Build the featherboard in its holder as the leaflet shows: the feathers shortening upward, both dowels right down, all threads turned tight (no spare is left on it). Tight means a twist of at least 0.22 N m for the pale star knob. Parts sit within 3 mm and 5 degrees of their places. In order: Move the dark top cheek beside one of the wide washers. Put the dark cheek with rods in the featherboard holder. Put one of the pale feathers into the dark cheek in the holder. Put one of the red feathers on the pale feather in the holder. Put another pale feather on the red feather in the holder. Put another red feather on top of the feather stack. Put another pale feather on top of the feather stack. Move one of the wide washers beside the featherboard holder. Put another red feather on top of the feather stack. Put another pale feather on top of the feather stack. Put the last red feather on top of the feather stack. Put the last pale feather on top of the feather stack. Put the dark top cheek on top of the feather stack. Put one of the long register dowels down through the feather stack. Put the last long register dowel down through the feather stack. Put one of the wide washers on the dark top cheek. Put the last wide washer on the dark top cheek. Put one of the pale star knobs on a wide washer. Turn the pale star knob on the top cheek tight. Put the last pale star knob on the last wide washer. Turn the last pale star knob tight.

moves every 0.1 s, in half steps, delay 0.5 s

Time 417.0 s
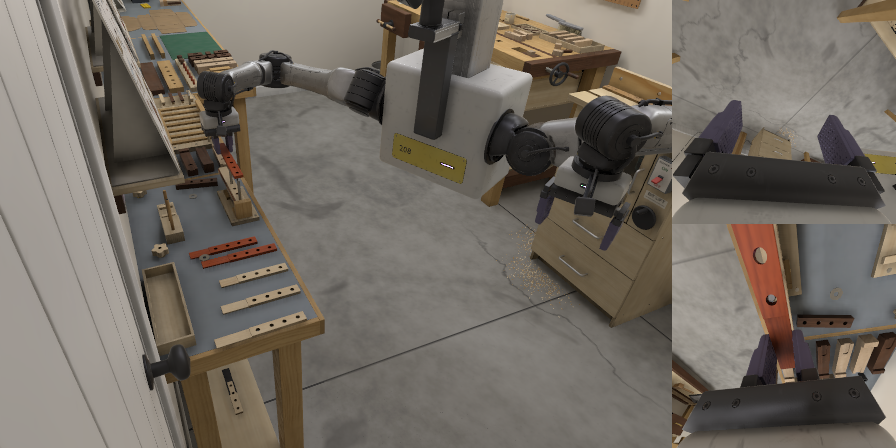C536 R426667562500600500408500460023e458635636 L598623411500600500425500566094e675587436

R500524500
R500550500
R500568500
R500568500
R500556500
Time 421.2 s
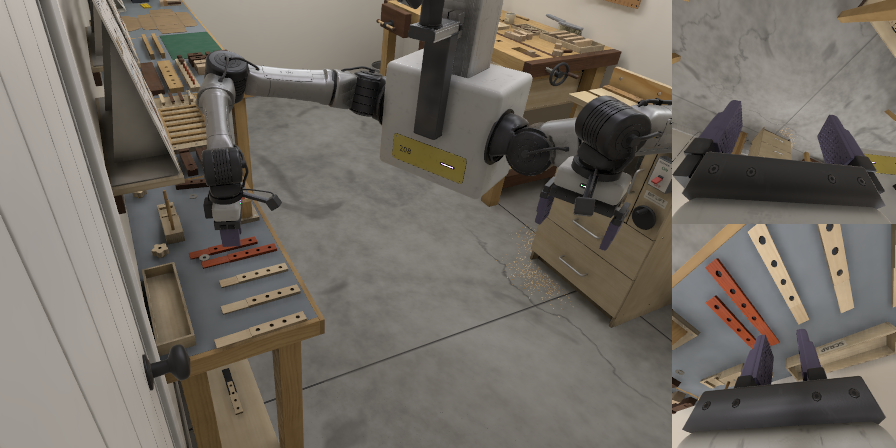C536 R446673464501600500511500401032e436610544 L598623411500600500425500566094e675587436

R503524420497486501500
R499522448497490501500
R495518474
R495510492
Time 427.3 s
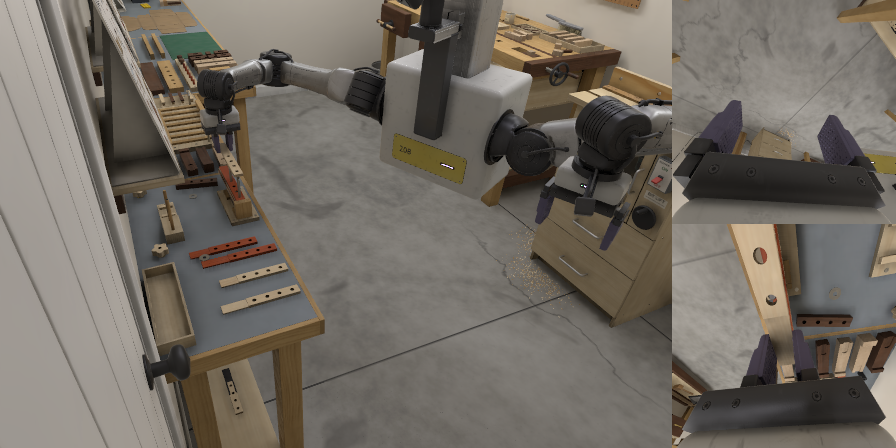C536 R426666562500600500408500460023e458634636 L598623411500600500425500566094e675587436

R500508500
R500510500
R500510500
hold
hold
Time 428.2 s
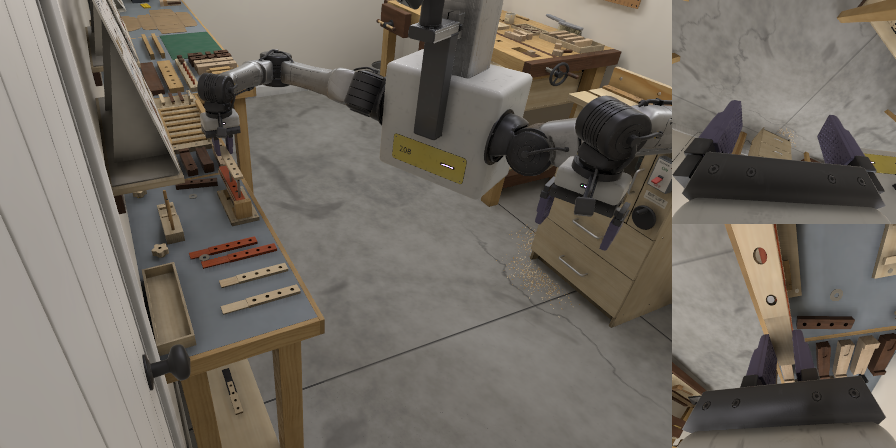C536 R426669562500600500408500460023e458634636 L598623411500600500425500566094e675587436

R502558501
R500550500
R498534499
R500518500
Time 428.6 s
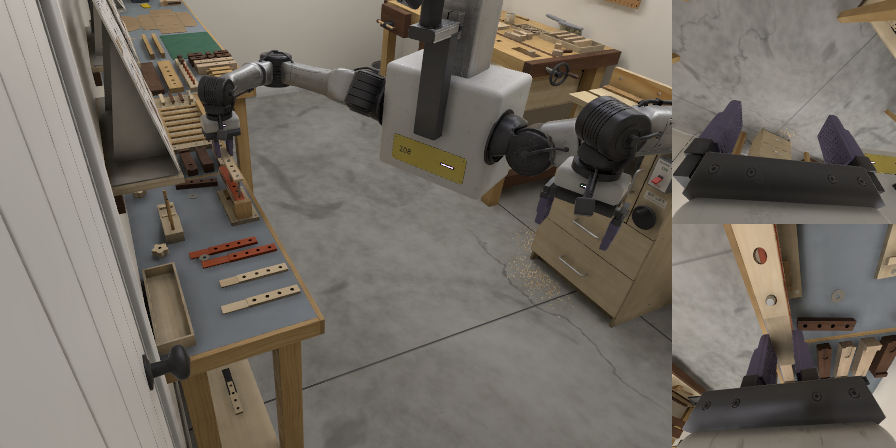C536 R426672562500600500408500460023e458634636 L598623411500600500425500566094e675587436

hold
hold
hold
R500502500503500499510
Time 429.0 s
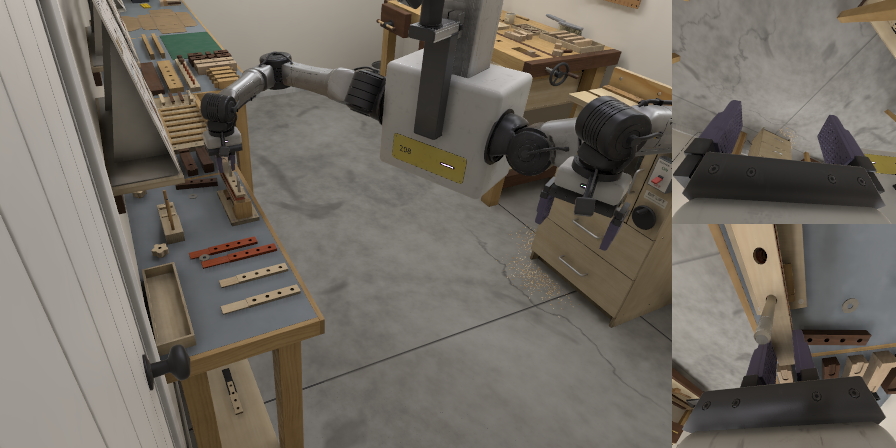C536 R426683562500600500408500460023e459635637 L598623411500600500425500566094e675587436

R500502500503500499509
hold
hold
hold
hold
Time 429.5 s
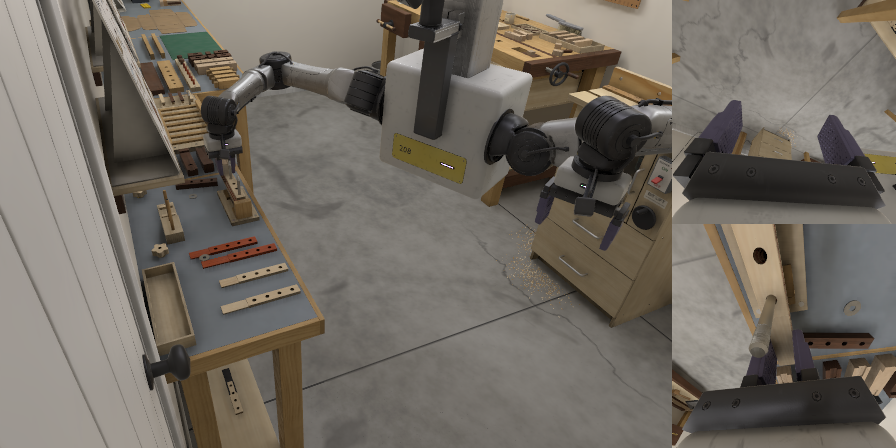C536 R426684562500600499408500461023e459635637 L598623411500600500425500566094e675587436

R501486498
R503464497
R505440491
R510422480
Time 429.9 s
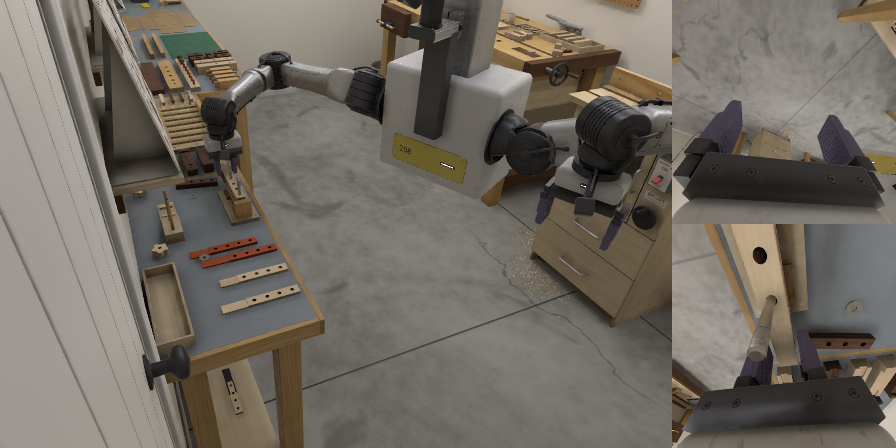C536 R426684562500600500408501461033e459635637 L598623411500600500425500566094e675587436

R512418464
R511430449
R510450431500502500500
R505470414
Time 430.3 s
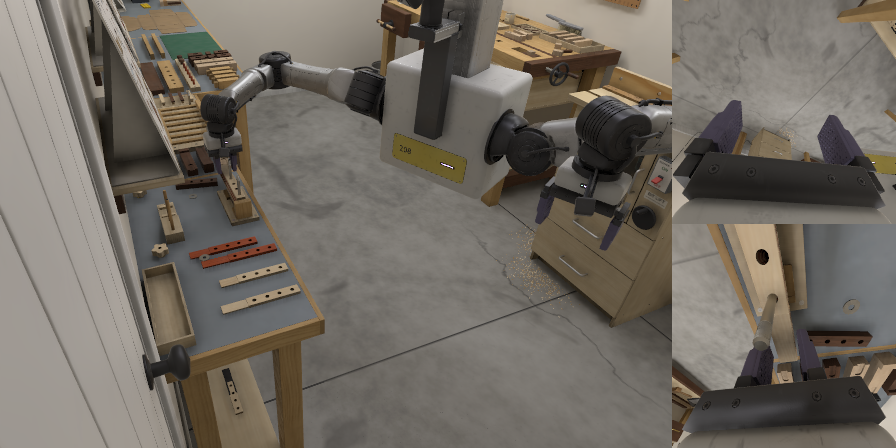C536 R426681562500600500408501461032e458635637 L598623411500600500425500566094e675587436

R502492396
R498512379e443434398
R497528370e446434380
R493536369e453446372
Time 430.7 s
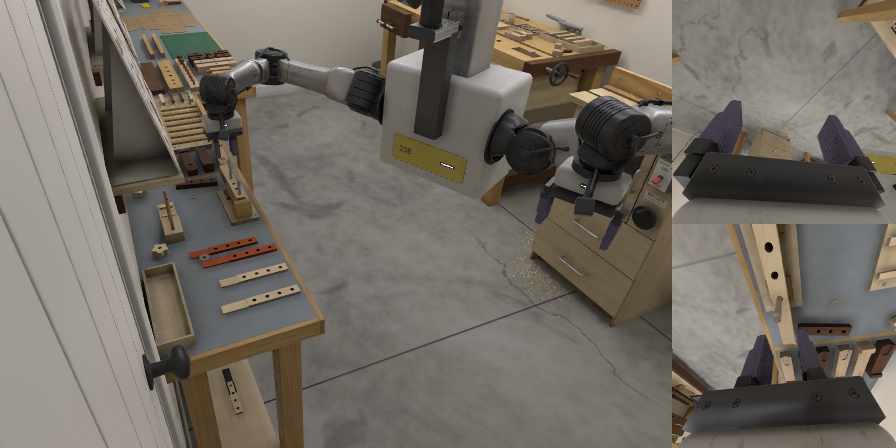C536 R428667557500600500408500461032e454630632 L598623411500600500425500566094e675587436

R492546370e461466369
R492550370e469478364
R491552374
R490552376
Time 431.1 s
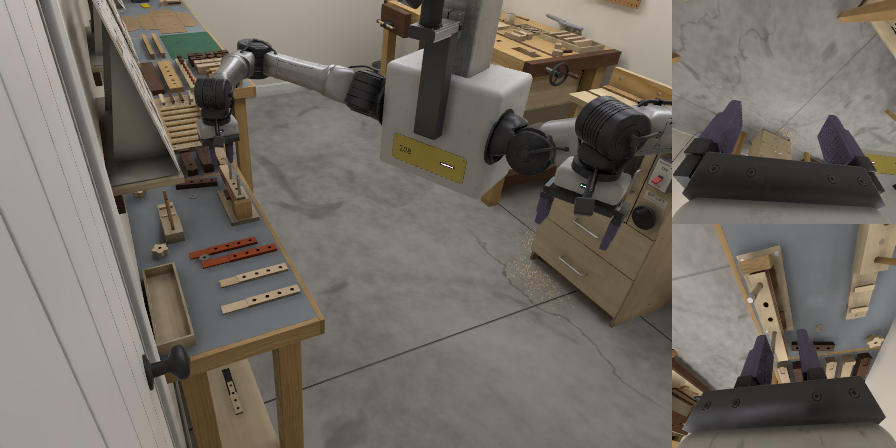C536 R429662538500600501408500461032e442619615 L598623411500600500425500566094e675587436

R490552387
R493546403
R494540427
R495534453
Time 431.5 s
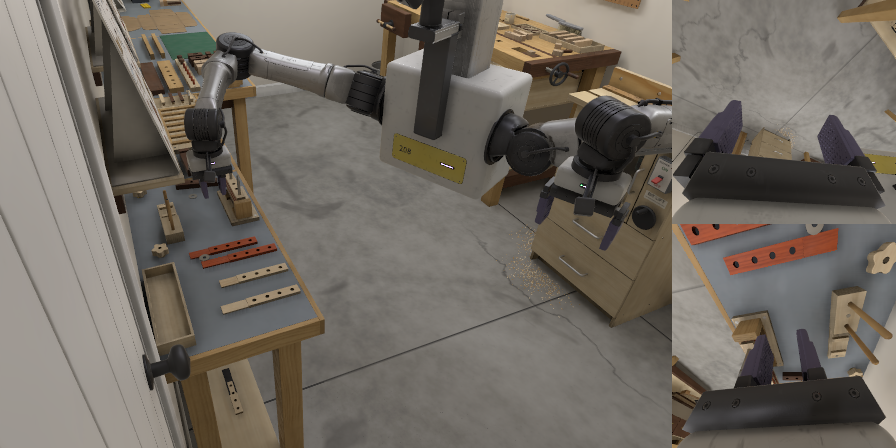C536 R428671508500600501408501461032e434610588 L598623411500600500425500566094e675587436

R494524476
R497510492
hold
hold
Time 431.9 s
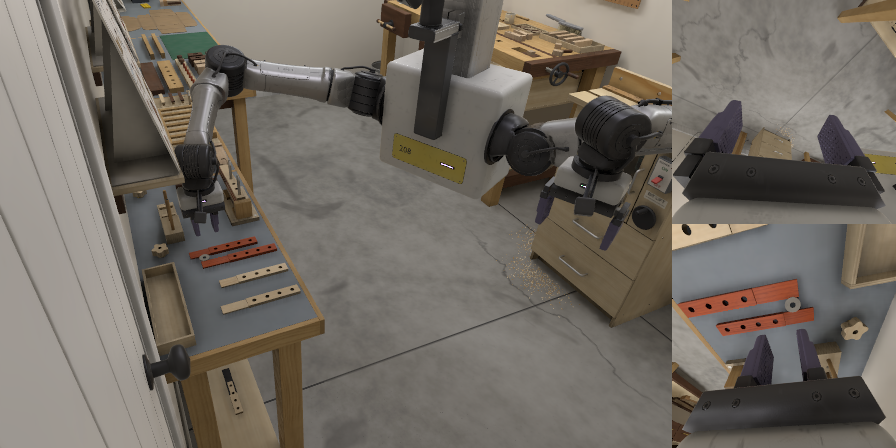C536 R426681487501600501408501461032e432612563 L598623411500600500425500566094e675587436

hold
hold
hold
hold
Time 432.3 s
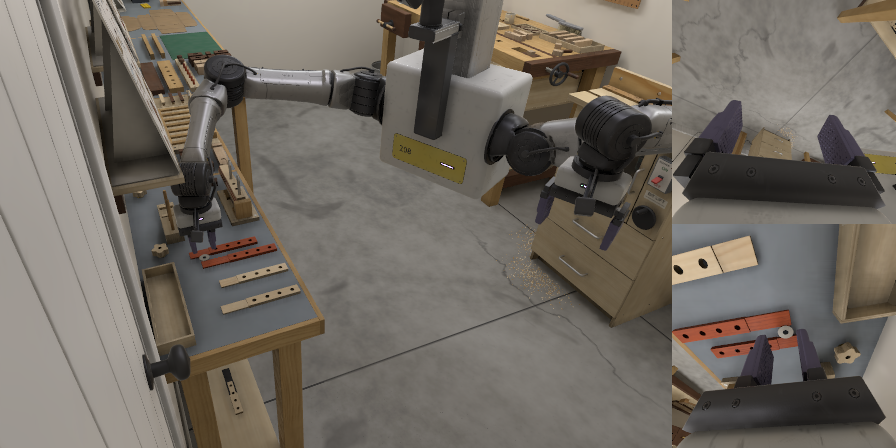C536 R426686478500600501408501461032e433615555 L598623411500600500425500566094e675587436

R500530500
R500556500
R502562501
R500542500
R498522499
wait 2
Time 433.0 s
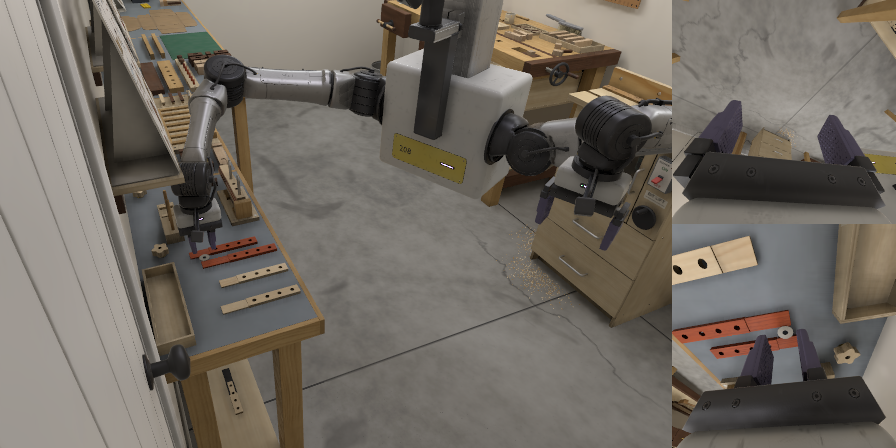C536 R425688478500600500408500461032e433616555 L598623411500600500425500566094e675587436

hold
R500500500500500500488
hold
hold
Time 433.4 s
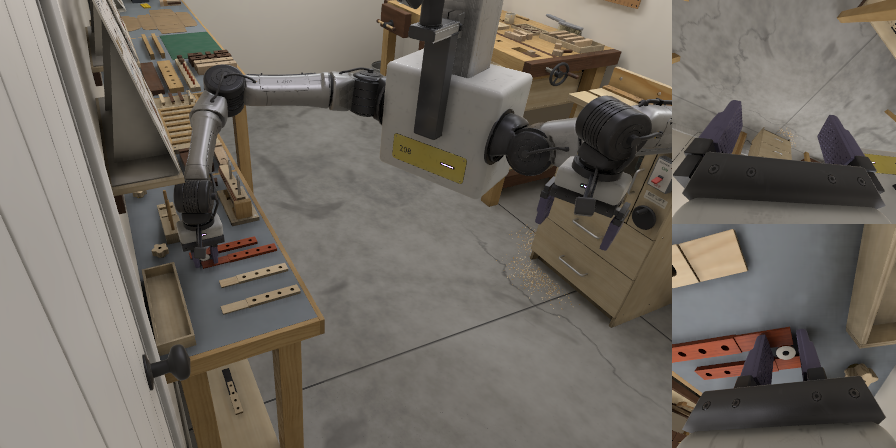C536 R426697478500600500408500461032e433621554 L598623411500600500425500566094e675587436

hold
hold
hold
R501490503
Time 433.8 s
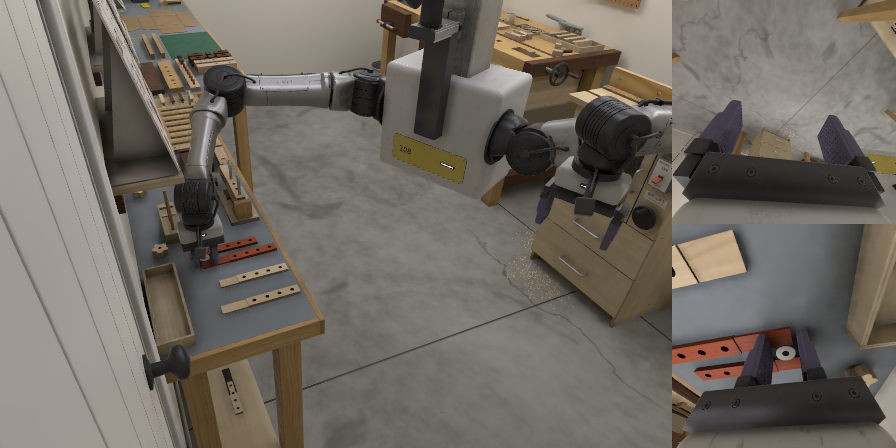C536 R425698478500600500408500461032e433621553 L598623411500600500425500566094e675587436

R502472507
R503456520
R508454542e496470548
R513468561e496474565
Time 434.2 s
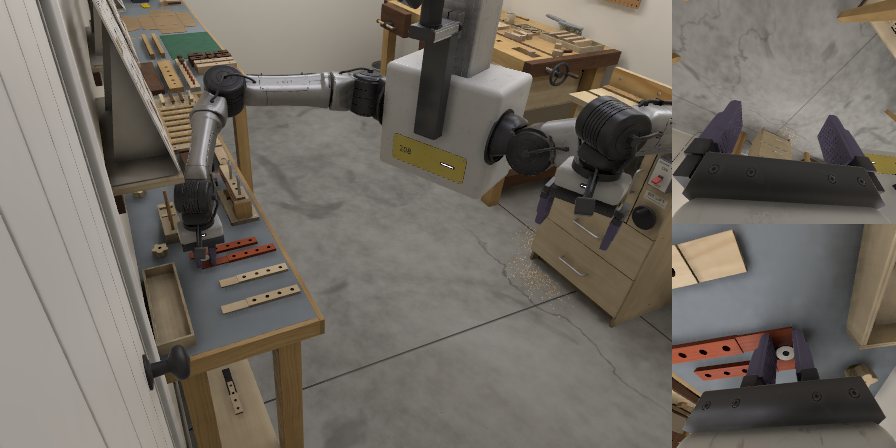C536 R425698478500600500408500461023e433621553 L598623411500600500425500566094e675587436

R516486575e496486576
R515510577e497504574
R514530568e498512559
R510544551e499516540
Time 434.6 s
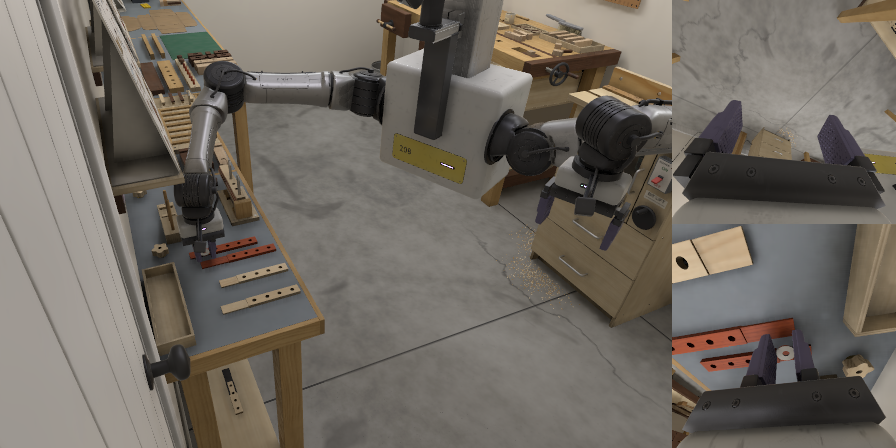C536 R426693480500600500408500461023e432618556 L598623411500600500425500566094e675587436

R506544528
R502532511
R499516502
hold
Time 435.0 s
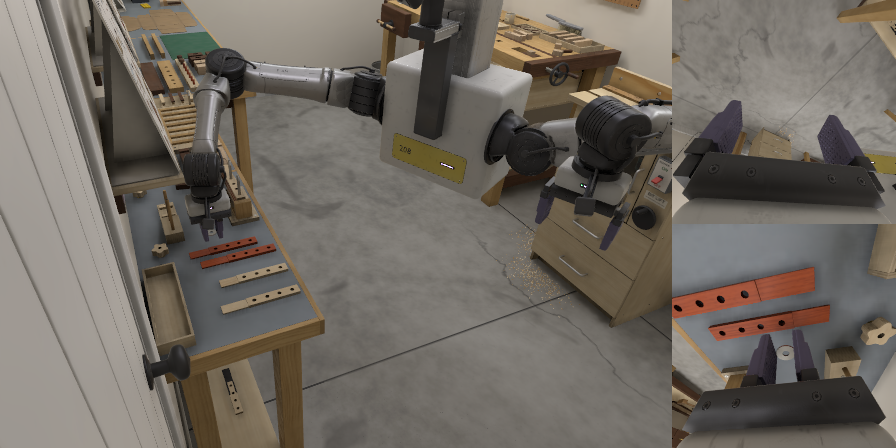C536 R429689494500600500408500461023e432615571 L598623411500600500425500566094e675587436

R500500500
hold
R500502500
R500506500
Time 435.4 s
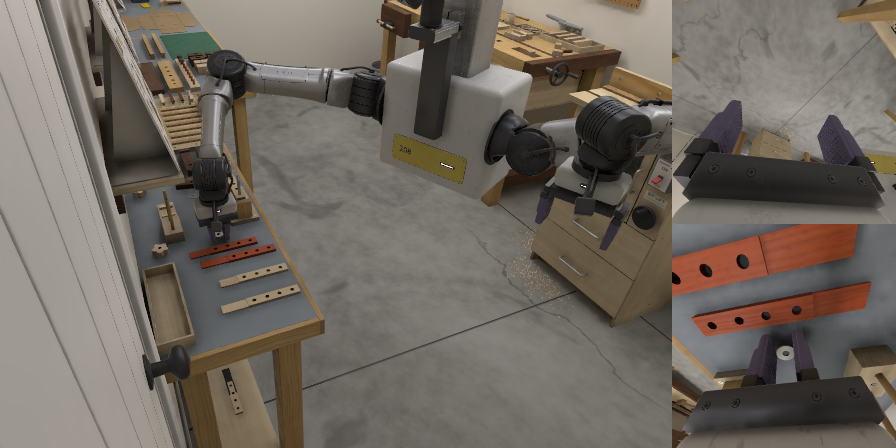C536 R430697501500600500408500461023e431618576 L598623411500600500425500566094e675587436

R500510500
hold
hold
R500500500
hold
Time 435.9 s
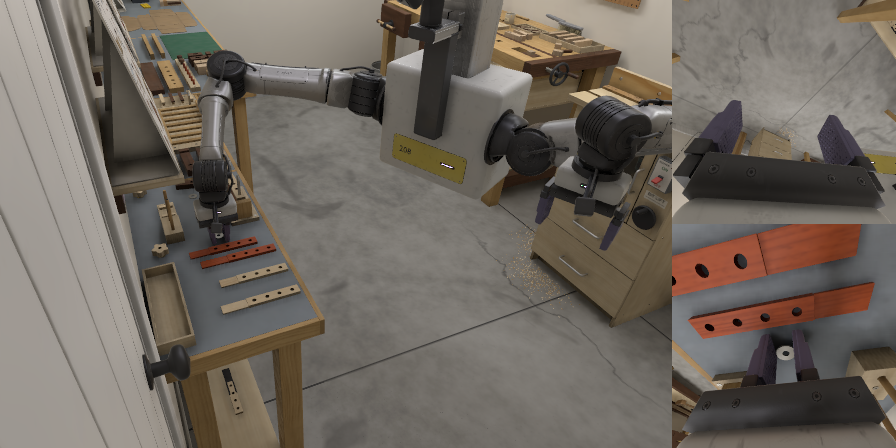C536 R430698501500600500408500461023e431619576 L598623411500600500425500566094e675587436

hold
hold
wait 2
R500500500500500500510
R500500500500500500509
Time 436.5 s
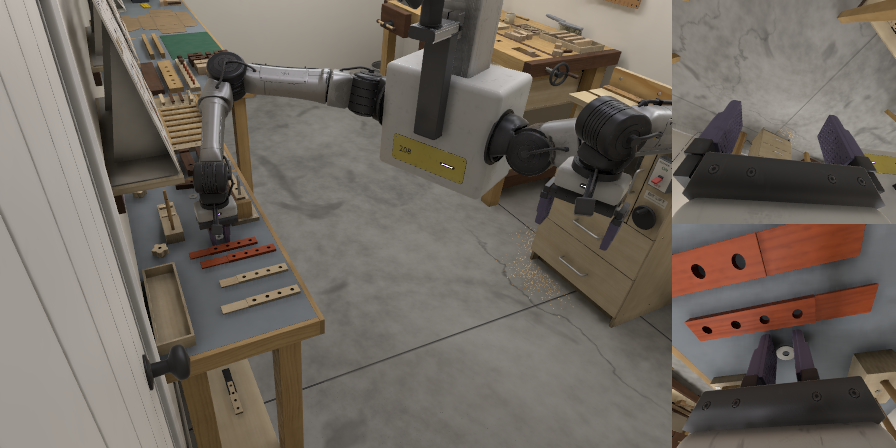C536 R430699501500600500408500461023e431619575 L598623411500600500425500566094e675587436

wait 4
R501490498500498500500
R501468498500494500500
R500452494500486500500
R500452489500472500500
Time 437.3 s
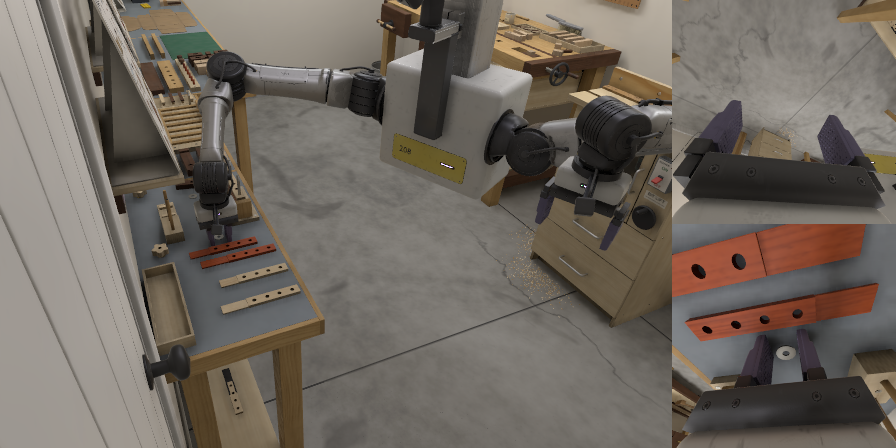C536 R430699501500600500408500461032e431619575 L598623411500600500425500566094e675587436

R503456480500454500500
R505458470500436500500
R506458464500424500500
R507458455500418500500e502482462
R509464450500414500500e503480454
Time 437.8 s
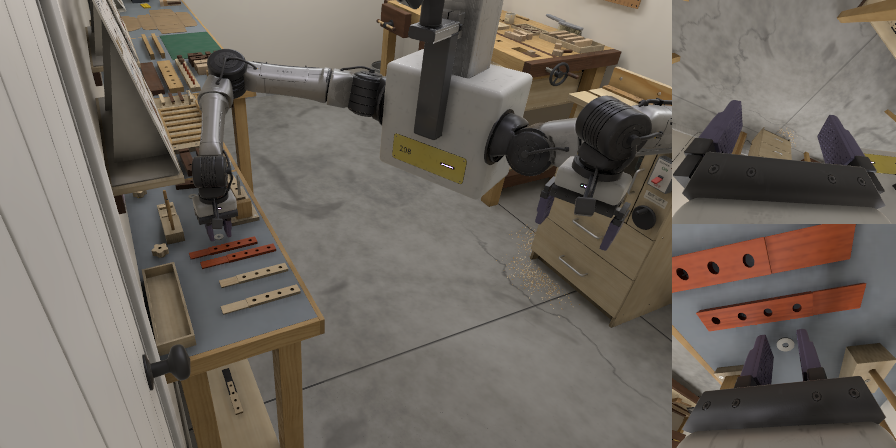C536 R430695501500600500409500459032e432617576 L598623411500600500425500566094e675587436

R509472448500412500500e504486452
R508486452500412500500e503498454
R507500460500416500500e503504460
R506510468500426500500
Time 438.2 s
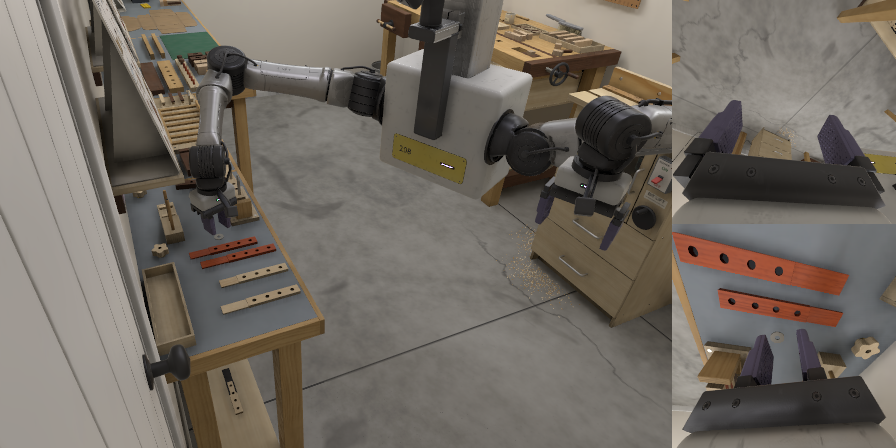C536 R431685495500600500435500424032e432614573 L598623411500600500425500566094e675587436

R503518475500440500500
R502526484500458500500
R501532492500476500500
R501528496498488499500
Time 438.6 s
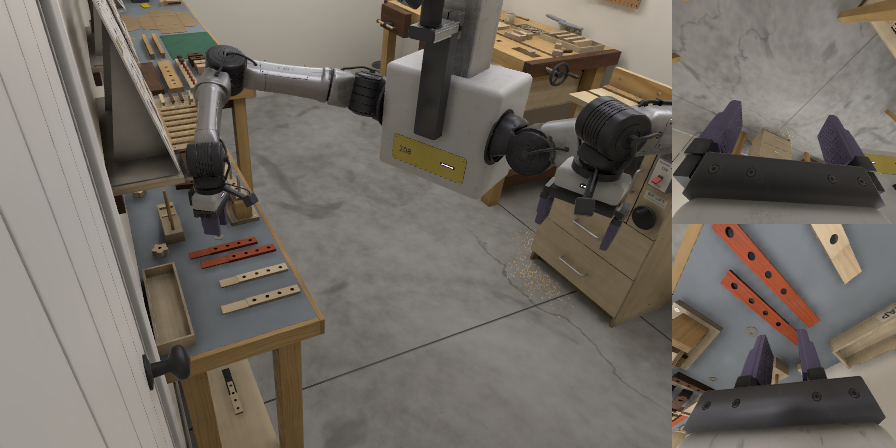C536 R433679485500600500491500400032e432612564 L598623411500600500425500566094e675587436

R500516500
hold
hold
hold
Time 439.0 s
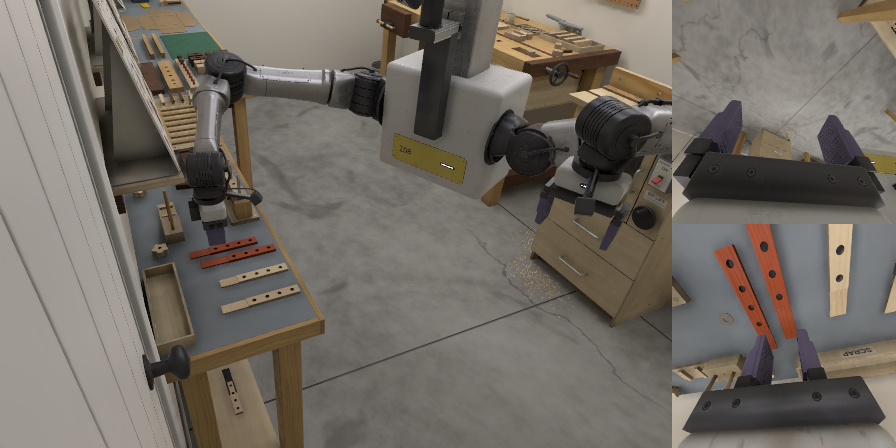C536 R433682480500600501534501406032e433614558 L598623411500600500425500566094e675587436

hold
hold
hold
R498534499
